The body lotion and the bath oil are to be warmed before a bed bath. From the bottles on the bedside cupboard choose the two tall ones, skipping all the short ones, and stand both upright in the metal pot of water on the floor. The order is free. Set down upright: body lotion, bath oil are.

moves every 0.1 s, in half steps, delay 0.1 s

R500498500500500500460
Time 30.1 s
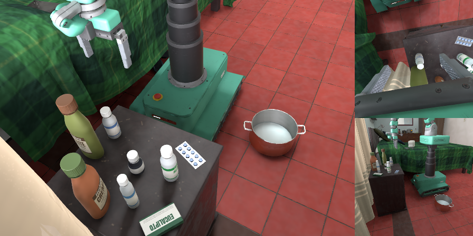C550 R447607389500600501589501455110e458485413

R495494491497500503500
R486490480493500504500
R475486463484498507500
R466482447477496511500
R462478440471494514500
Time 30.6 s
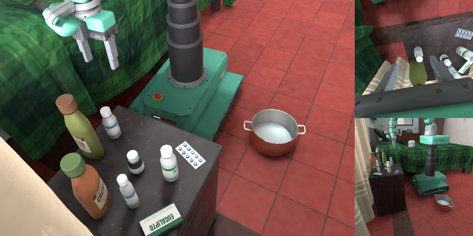C550 R443605383496600493590500455070e457485413

R460476438467494515500
R462478440467494515500
R462478440469494514500
R464480448473496512500
R472484463480498508500
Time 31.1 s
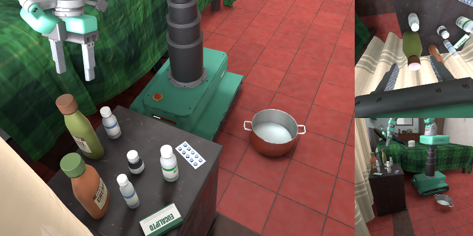C550 R433600368486594468592500460070e454484415

R485490479490498504500
R495496491
R499496499499500501500
hold
R501498501
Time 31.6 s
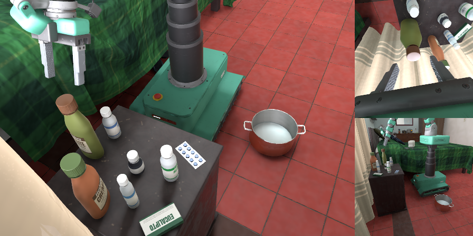C550 R429598362483590460592500461070e451485416

hold
hold
R501496501
hold
hold
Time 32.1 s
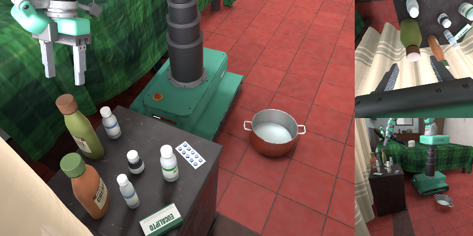C550 R429598363483590460592500461070e452485416

R500500500
R496514493
R492530486
R486548477
R485556473
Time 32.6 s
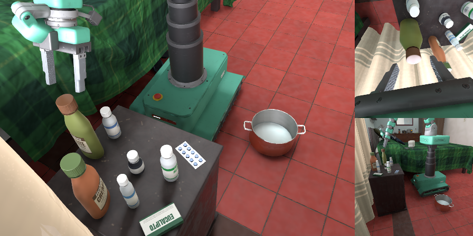C550 R428603360483590460592500461070e451488413

R488550476
R492530483
R497514494
hold
hold
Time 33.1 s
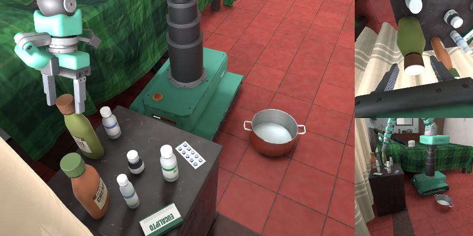C550 R426613356483590460592500462070e448499407

R500498500500500500465
R500498500
hold
hold
hold
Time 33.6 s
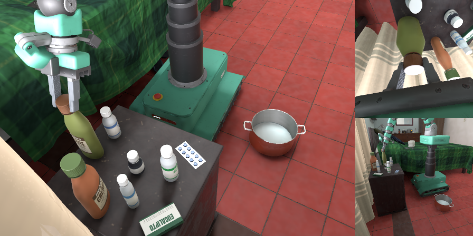C550 R426613356483590460592500462038e448499407

hold
R500490500
R501480501
R501462501
R501444501
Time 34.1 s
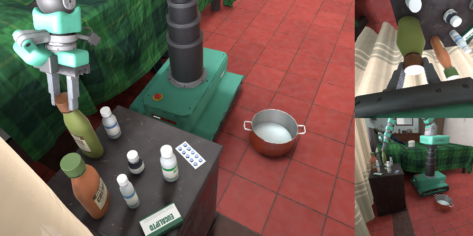C550 R426611356483590460592500462038e448498408

R499438501
R500446503
R501464501
hold
hold
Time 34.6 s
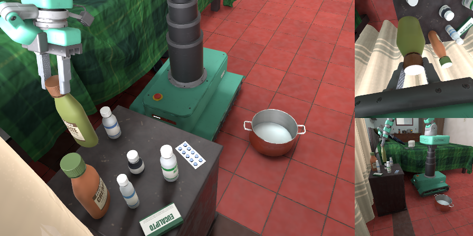C550 R426599356483590460592500461038e450488412

hold
hold
hold
hold
R499494501
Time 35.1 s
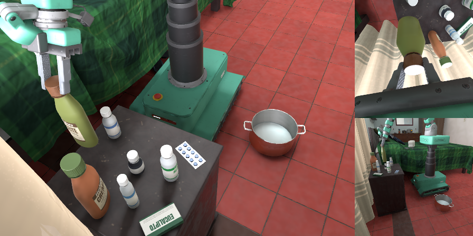C550 R426599356483590460592500462038e450488412

hold
hold
hold
R514484495499498501500
R530472485499494501500
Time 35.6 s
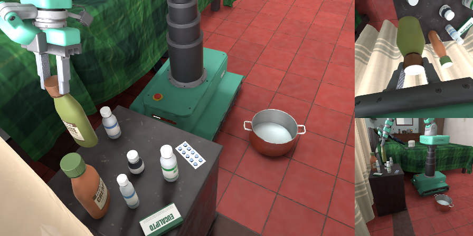C550 R426599356483590460592500462038e450488412

R551458478500490500500
R568448476500488500500
R589444483500484500500
R601454495499482499500
R609472512500482497500
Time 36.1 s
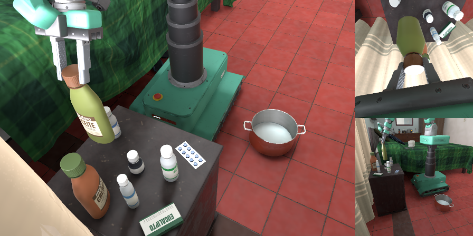C550 R441589351486590458595501470038e461480412

R611490529501482499500
R607504539501482499500
R607514544500482497500
R602524546500482497500
R602528549501482499500
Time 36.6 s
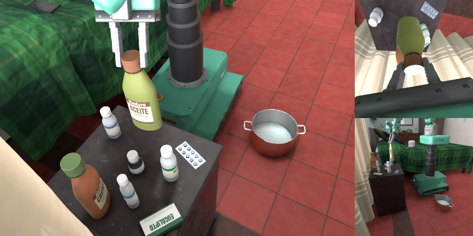C550 R472588359494590456599500488038e478475417

R598530550501480499500
R601532550501480499500
R598536550501480499500
R599538551500480500500
R597538551499478499500
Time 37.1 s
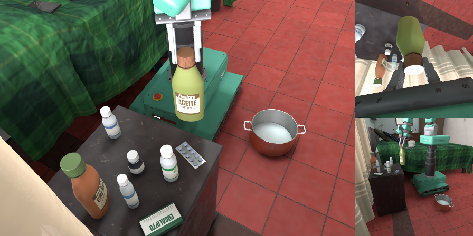C550 R498598372502590456600501505038e494480419

R595540553501478499500
R595542550501478499500
R594544551501478499500
R592546553501476499500
R591546554501476499500
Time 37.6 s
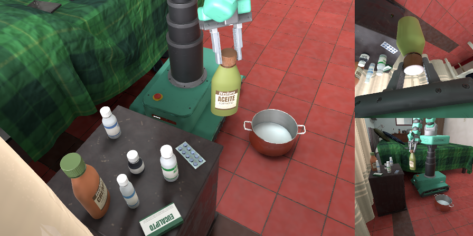C550 R520609384509590457597501523038e512489420

R591546554500476497500
R589546555500476497500
R588548557501476499500
R588546557500476500500
R585546560500476500500
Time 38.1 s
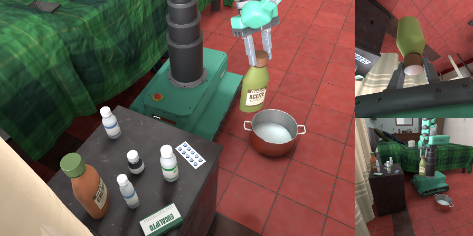C550 R546623399520590461589501546038e531501422

R584546564501476499500
R585546562500476497500
R582546562500476497500
R578548567500476500500
R578548567500476500500
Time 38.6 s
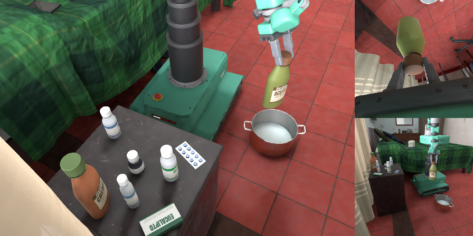C550 R567635414527590465578500562038e553515430

R578550567501474499500
R577550565501476499500
R578552564500478500500
R575556564500478500500
R564556558500480497500
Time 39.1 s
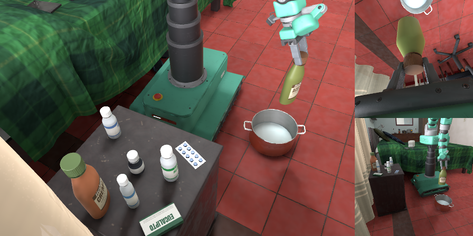C550 R588650431533590472563501578038e573530443

R556554549500482497500
R538548533500488500500
R522534520500494500500
R508516509
hold
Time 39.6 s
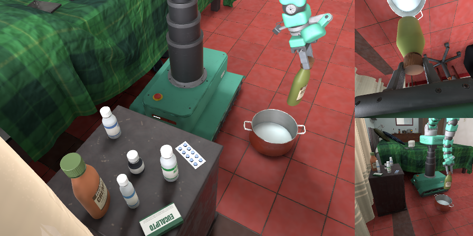C550 R601664443537590477552500585038e584544453

hold
hold
hold
hold
R500498497
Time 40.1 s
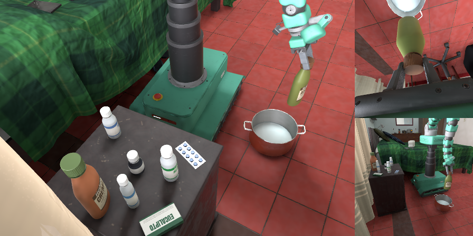C550 R601665443537590477552500585038e584545453

hold
R500496500
hold
hold
hold
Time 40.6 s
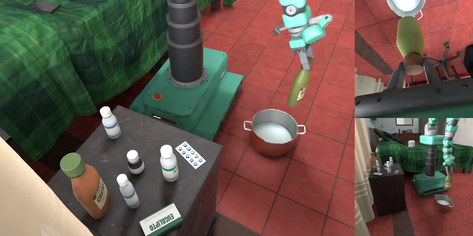C550 R601665442537590477552500585038e584545453

R500502500
R500514500e497516494
R500526500e497528494
R499536501e499538499
R500544500e501550499
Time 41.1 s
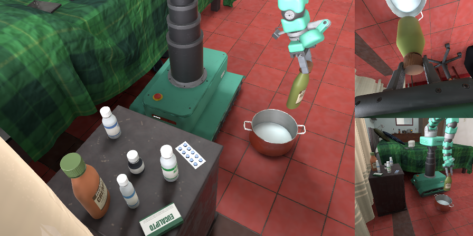C550 R601669442537590477552500585038e584549452

R500556500e501560499
R500556500e501558499
R499548501e500552500
R499542501e500546500
R500540500e500544500
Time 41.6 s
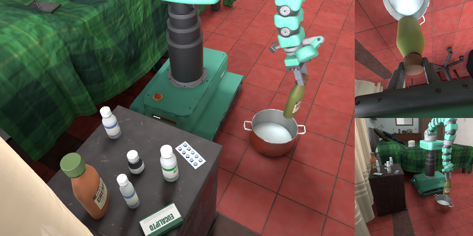C550 R601683442537590477552500585038e584563452

R500542500e500546500
R500542500e500546500
R499540501e500542500
R500538500e500542500
R500540500e500542500
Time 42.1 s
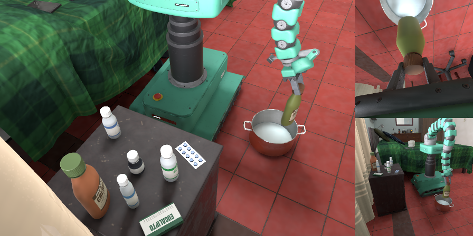C550 R601697442537590477552500585038e584575452

R500534500e499536499
R500522500e499524499
R500508500e500510500
hold
hold
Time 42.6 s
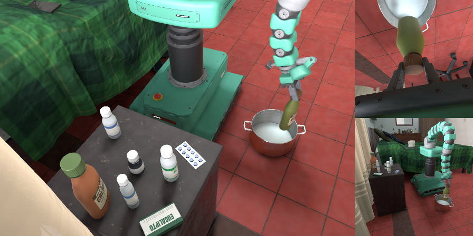C550 R601703442537590477552500585038e583583452

hold
hold
R500514500
R500532500
R500556500
R497574500
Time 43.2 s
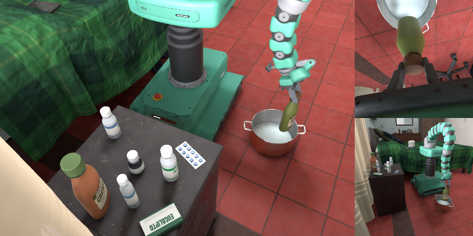C550 R601707442537590477552500585038e584587452

R496590501
R499592499
R496588501
R499574499
R497552500
